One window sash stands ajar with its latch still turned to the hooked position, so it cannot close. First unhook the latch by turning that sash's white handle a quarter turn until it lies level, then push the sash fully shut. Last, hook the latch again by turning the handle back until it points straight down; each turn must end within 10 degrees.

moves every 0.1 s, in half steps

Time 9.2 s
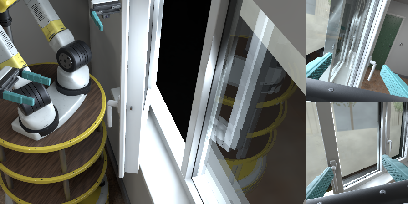C544 R427741505597507476477485404110e346736608 L481741602541507409409497459110e372753692

hold
R506504503502500504500
R515514506503500508500e504500502
R533526512506498517500e494502499
R550538518509498525500e493502495
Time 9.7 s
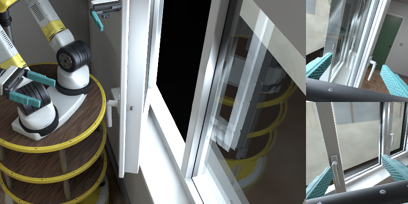C544 R433746507596517477479486403110e346736608 L481741602541507409409497459110e372753692

R560546523512498532500e499498492
R559550525512498534500e504492486
R560548523512498534500e506486481
R559548525512498534500e511482473
R557548525512498534500e516476468
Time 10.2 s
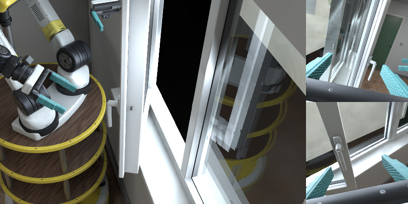C544 R449759514585549482485491402110e347733603 L481741602541507409409497459110e372753692

R557546525512498532500e519474462
R557546525512498532500e525470457
R555546525510498531500e538466456
R555546525510498531500e551462458
R555546525512498534500e564460457
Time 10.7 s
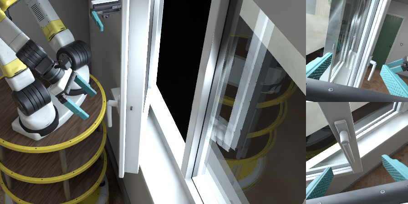C544 R465772522566574490488497401110e357724592 L481741602541507409409497459110e372753692

R546536522511498528500
R531524514506500517500
R513512508503500508500
hold
hold
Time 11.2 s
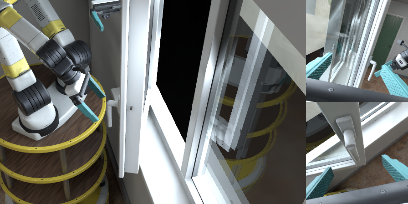C544 R471777524557582493489500401110e366719586 L481741602541507409409497459110e372753692

hold
hold
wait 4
R508512499500500500483
R518530498500500500466
R533548496
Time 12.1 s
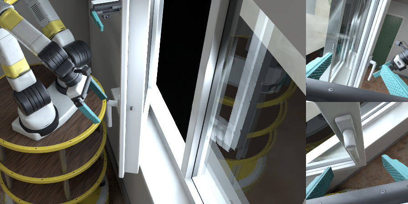C544 R473780524557582494489500401106e368719585 L481741602541507409409497459110e372753692

R541558495500500500460
R539558495500500500474
R532550498500500498475
R522534499
R512520499
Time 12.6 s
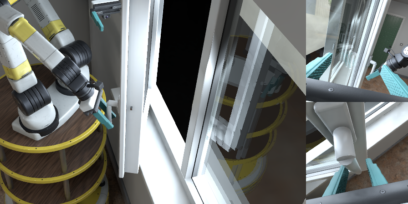C544 R483794523557582494489500401041e375716576 L481742602541507409409497459110e372753692

R504508498
R500502500
hold
R498498502500500500460
hold
hold
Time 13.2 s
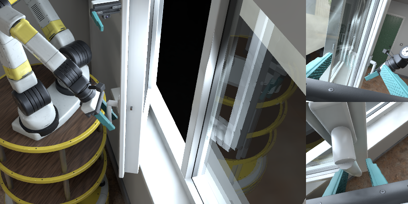C544 R484795523557582494489500401041e376715576 L481741602541507409409497459110e372753692

hold
hold
hold
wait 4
R499500506508500499500
R500498516516500498500
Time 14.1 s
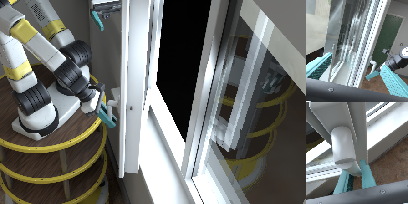C544 R484795523557582494489500401017e376715576 L481741602541507409409497459110e372753692

R501496528531500496500
R503494539543500495500
R505490543547500494500
R505488543547500494500
R505484541547498494500
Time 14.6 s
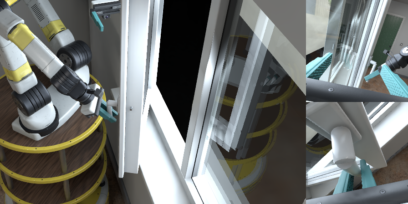C544 R484794531560578517489529405017e377715570 L481742602541507409409497459110e372753692

R505482541547498494500
R505478539547498494500
R505476539547498494500
R504472537547500494500
R504470535547500494500
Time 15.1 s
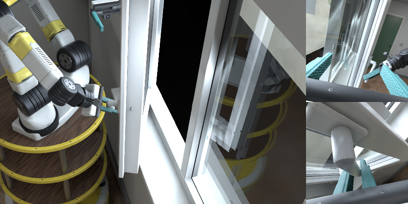C544 R485789539563565544491562422017e381714564 L481742602541507409409497459110e372753692

R504468531547498494500
R503466529547498494500
R503464527547498494500
R501462524547500494500
R502460520545500493500
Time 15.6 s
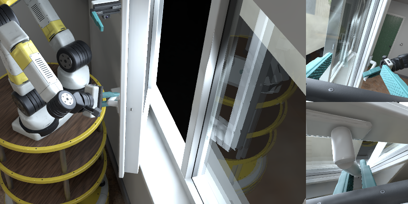C544 R486782546565542564494586450017e386714558 L481742602541507409409497459110e372753692

R500460518545498493500
R500460514545498493500
R501460512543498495500
R499460510543500495500
R497462506539500495500
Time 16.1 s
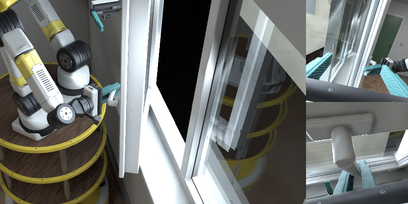C544 R487773549566513574498599484017e391715552 L481742602541507409409497459110e372753692

R498470504531500496500
R500478502521498496500
R510486499510496497500
R525492497506492499500
R549494494504484498500
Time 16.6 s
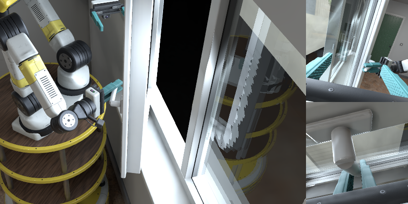C544 R489769549564502577499600499017e396715547 L481741602541507409409497459110e372753692

R567496494502480498500
R575492495502478498500
R575492499502480498500
R574492501502482498500
R574492505502482498500
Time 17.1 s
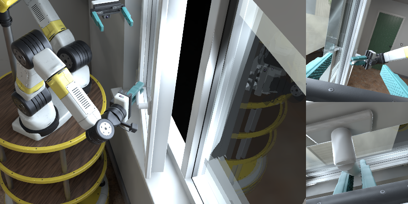C544 R510769548546502589499600499017e418722533 L482742602541507409409497459110e372753692

R573492509502482498500
R571492511502484498500
R561492511502486498500
R549492510502490498500
R531492508502496498500
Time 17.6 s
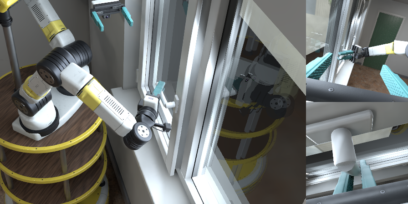C544 R528769551529502596499600499017e437733526 L482742602541507409409497459110e372753692

R519492506502500498500
R512492503502500498500
R512492503
R510492503502500498500
R508492503
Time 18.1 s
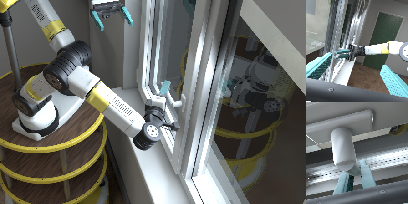C544 R532769552526501597500600499017e442736525 L481742602541507409409497459110e372753692

hold
hold
R504494502
R504500502494502497500
R504508500487502494500
R504522500473502491500
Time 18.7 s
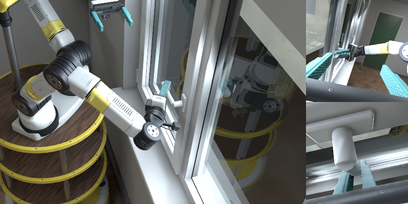C544 R532769552526503596501600496017e442736525 L481741602541507409409497459110e372753692

R504536497457502487500
R507542495453502486500
R507542491451502486500
R508542487451502486500
R510540485453502486500
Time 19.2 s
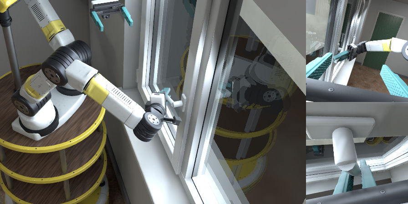C544 R533778550528531591513593465017e440733529 L481741602541507409409497459110e372753692

R510538481451502486500
R511536477452502484500
R511534475454502484500
R513532473454502484500
R514530469452504484500
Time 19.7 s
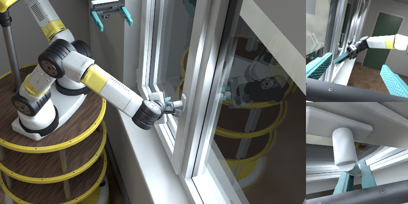C544 R534786545533556576523574436017e437729533 L481741602541507409409497459110e372753692

R514528467452504484500
R514524465454504484500
R515522463454504484500
R515518462454504484500
R517516462454504484500
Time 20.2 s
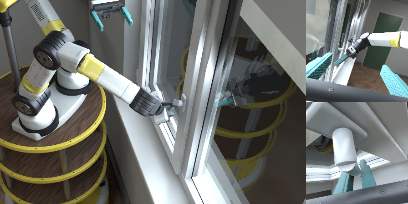C544 R537792538540574554530545416017e432725539 L481741602541507409409497459110e372753692

R517512460454504484500
R517508458454502484500
R517506458454502482500
R517502458456502483500
R515498463462502485500
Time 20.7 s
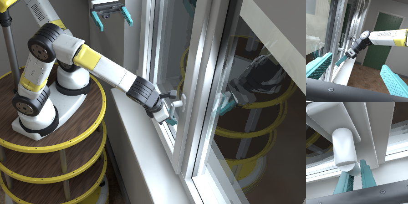C544 R540795530549582528533512406017e427721544 L481741602541507409409497459110e372753692

R514496469467502488500
R511494475475502489500
R508494483481502492500
R508494487
hold
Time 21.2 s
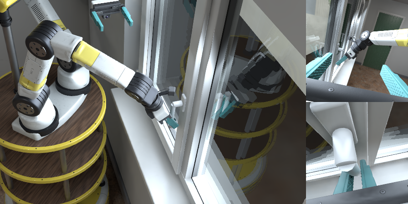C544 R541795527553583518533500406017e425720546 L481741602541507409409497459110e372753692

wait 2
R505500493493502495540
R505500493493502495540
R503498492493502495540
R499498492493502495540
R485496488494502497540
R465492488496502500540
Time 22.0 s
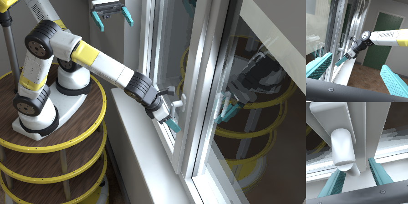C544 R540794525554583516532497405057e423719546 L482742602541507409409497459110e372753692

R436484480498500500540
R411476473498500500540
R399472468498500500530
R405474470
R428482477
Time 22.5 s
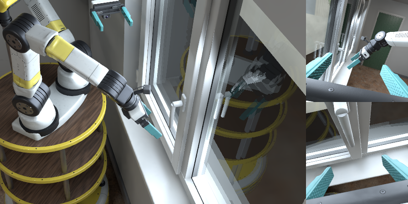C544 R518788518555582515532495405110e405715549 L481741602541507409409497459110e372753692

R457488489
R480494496
R492498499
hold
hold
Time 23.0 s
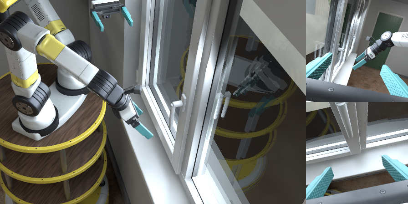C544 R513787516554583515532496405110e401715550 L482742602541507409409497459110e372753692

R498498500
hold
hold
hold
hold
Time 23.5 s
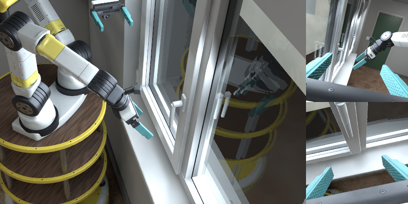C544 R513787516554583515532496405110e401715549 L481742602541507409409497459110e372753692

done
